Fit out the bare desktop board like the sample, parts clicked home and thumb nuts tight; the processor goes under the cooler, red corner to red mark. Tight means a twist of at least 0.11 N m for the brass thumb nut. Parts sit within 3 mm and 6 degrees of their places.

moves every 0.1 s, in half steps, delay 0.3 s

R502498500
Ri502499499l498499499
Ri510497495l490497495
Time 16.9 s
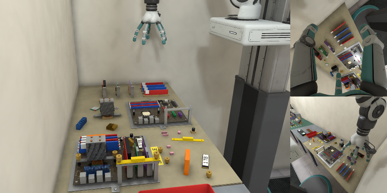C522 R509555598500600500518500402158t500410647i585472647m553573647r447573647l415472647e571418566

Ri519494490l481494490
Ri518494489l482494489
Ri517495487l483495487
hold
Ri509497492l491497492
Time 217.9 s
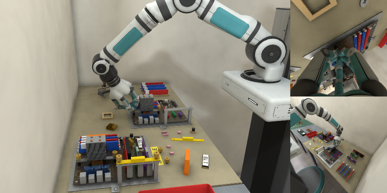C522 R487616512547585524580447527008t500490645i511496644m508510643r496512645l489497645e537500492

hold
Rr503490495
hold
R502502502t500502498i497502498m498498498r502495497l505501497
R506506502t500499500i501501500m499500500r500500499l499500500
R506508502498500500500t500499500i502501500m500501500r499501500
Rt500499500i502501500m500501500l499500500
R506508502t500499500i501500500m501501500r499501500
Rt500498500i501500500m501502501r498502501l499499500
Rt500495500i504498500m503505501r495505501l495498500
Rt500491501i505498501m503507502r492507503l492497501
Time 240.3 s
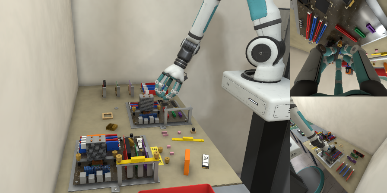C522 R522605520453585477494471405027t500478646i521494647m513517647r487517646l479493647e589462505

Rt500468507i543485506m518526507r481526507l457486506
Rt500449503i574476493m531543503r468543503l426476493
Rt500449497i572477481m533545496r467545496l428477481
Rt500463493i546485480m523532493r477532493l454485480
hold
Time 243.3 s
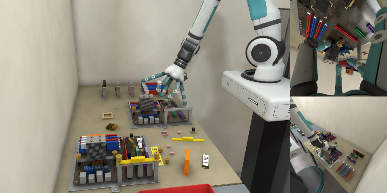C522 R522605520453585477494471405053t500458643i613463629m518525634r482525633l387463629e589462505

Rt500506500m500499500r500499500
Rt500498502i498501502m498498498r502497498l501501501
Rt500494501i501500500m499499500r501499500l500501500
Rt500499498l500500499
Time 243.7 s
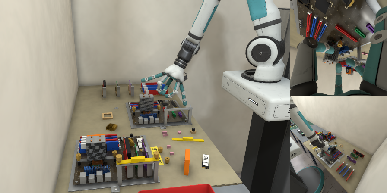C522 R522605520453585477494471405038t500472633i613463629m515521633r484521633l387463629e589462505

Rt500505498
Rt500504497i499500501m501501499r500501499l499500500
Rt500507497i496501504m498496498r503496498l501500501
Rt500501500i499500500m500500501r500500501l499500500
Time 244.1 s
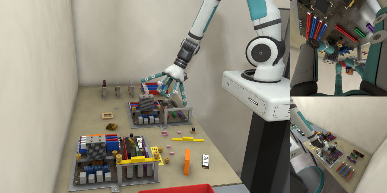C522 R522605520453585477494471405038t500469634i613463629m515520633r485520633l388464630e589462505

Rt500502499i499500500m498498499r501498499l502500502
Rt500500501i502499498m501502501r499502501l499500500
Rt500500501i502499498 B499495500
Ri504499496m501501501 B496486500
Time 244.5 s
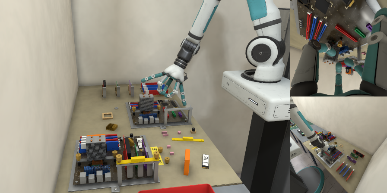C522 R522605520453585477494471405032t500475632i611464631m514519632r486519632l387463629e589462505

B493477500
B490468499
R502498504l498499498 B487460499
B486454500
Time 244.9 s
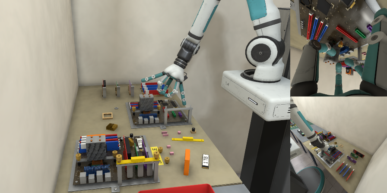C522 R522605523453585477494471404034t500475632i612464630m515520633r486520633l388464630e590462511

B485450500
Rl500500499 B484447499
B483446499
B483446500
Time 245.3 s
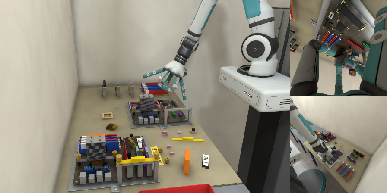C522 R525605543452585477494471405034t500475633i613463629m515520633r486520633l387463629e592462531

B484448500
Rl500500501 B485452499
B487457499
Rl500500501 B489464500
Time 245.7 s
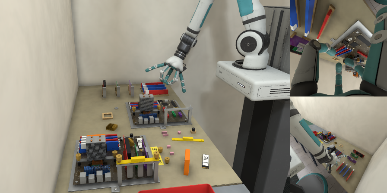C522 R528605568452585477494471405034t500475633i613463629m515520633r486520633l388464629e595462556

B491472500
B494480500
Rl499500499 B497489500
hold
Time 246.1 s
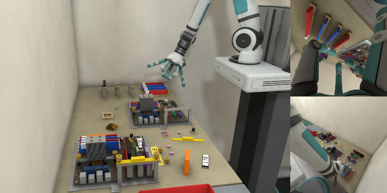C522 R530605587452585477494470405034t500475633i613463629m515520633r486520633l388463630e598462573

Rl498499498
hold
hold
hold
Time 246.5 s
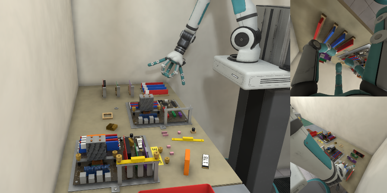C522 R530605591452585477494471405034t500475633i613463629m515520633r486520633l389464631e598461576

R500480500
R500470498500500502500
R502482498
hold
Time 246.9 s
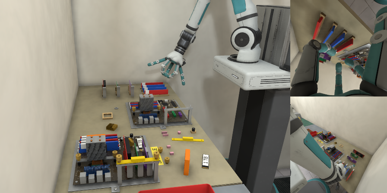C522 R530604591453585477494471405034t500475633i613463629m515520633r486520633l387463629e599461575

hold
R500494500
hold
hold
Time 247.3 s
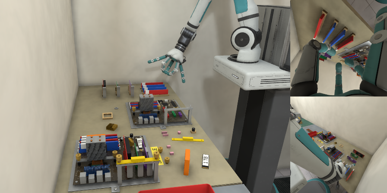C522 R530601591452585477494471405034t500475633i613463629m515520633r486520633l387463629e601460574

hold
R494488494506490504500
R485476487516476505500
R473478477528456505500
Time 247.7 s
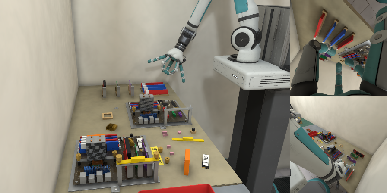C522 R530600591452585477494471405034t500475633i613463629m515520633r486520633l387463629e602460573

R463486469536436507500
R457492468542424510500
R457494468544418510500
R461494469544414510500
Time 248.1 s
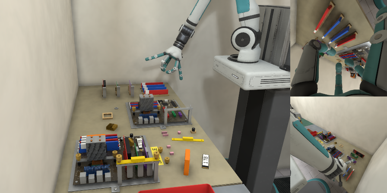C522 R526596587454586479520486403034t500475633i613463629m515520633r486520633l387463629e603459569

R463494471544412508500
R465496473542412508500
R467496473538412507500
R467496473536412507500
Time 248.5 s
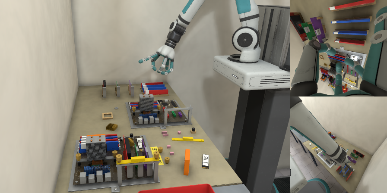C522 R517596580461590482574519436034t500475633i613463629m515520633r486520633l387463629e599460567

R467496475536410507500
R469498475534410505500
R469498475532408503500
R471498477530408501500
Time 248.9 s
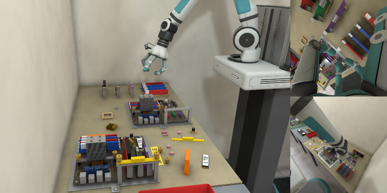C522 R509595574468594485594533505034t500475633i613463629m515520633r486520633l387463629e594461565

R471498477528408501500
R469498477526406501500
R469498475524406501500
R469498475522406499500
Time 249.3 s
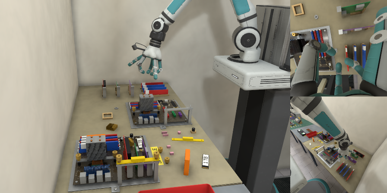C522 R502595569476596489564524573034t500475633i613463629m515520633r486520633l387463629e587463563

R469498475522406499500
R467498475520404497500
R467498473518404495500
R465498471514404495500
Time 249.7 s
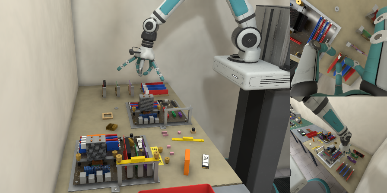C522 R495595563484598492498507600034t500475633i613463629m515520633r486520633l387463629e580466561

R463500471512404496500
R459504470512404494500
R455506464510404494500
R450512460508416494500
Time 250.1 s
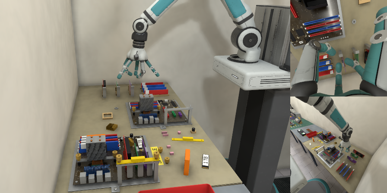C522 R487595557491600496431497572034t500475633i613463629m515520633r486520633l387463629e572471558

R446522458506432494500
R440544454502460496500
R438564452
R453582462
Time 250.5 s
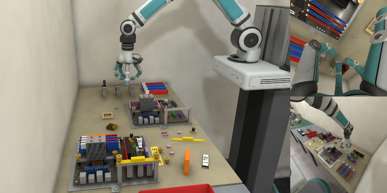C522 R476598549498600500401499513034t500475633i613463629m515520633r486520633l387463629e561481553

R471590477
R488578490
R496554498
R500526502
